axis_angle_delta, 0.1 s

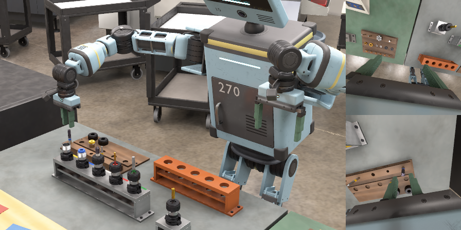R 417 -594 125, 0 -1 -100, 0 -100 1, 30. L 457 357 402, -1 -1 -100, 0 -100 1, 110. Base. Camera 1644 998 1021, -70 -59 -40, -65 76 0

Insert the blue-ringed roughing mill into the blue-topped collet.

right position: -0.1 0.1 -2.8; rotation: 0.55 -0.45 0.71 0.7
left position: 0.0 0.0 0.0
base: 0.0 0.0 0.0
